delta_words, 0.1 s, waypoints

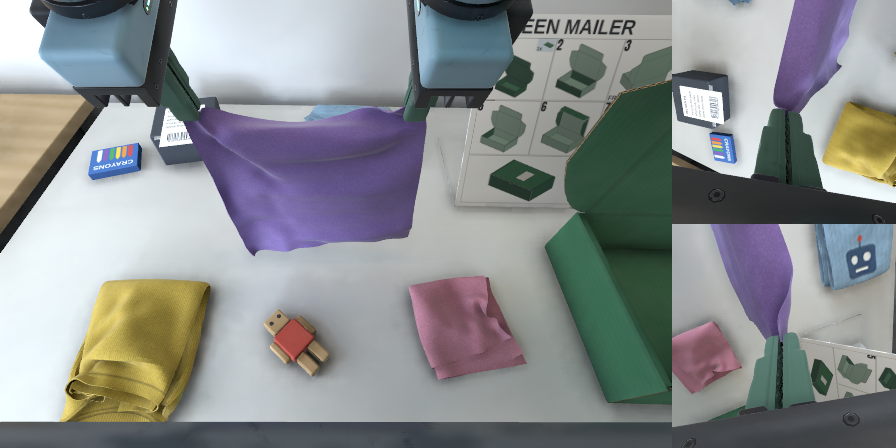R 76 189 275, -1 94 34, 0 -34 94, 2. L -144 189 276, 0 94 34, 0 34 -94, 1. Base. Head 0 54. Camera 1258, 0 81 58, 100 0 0

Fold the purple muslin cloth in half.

R left 1 down 1 open 3 L down 1 away 1 close 1 B500500500
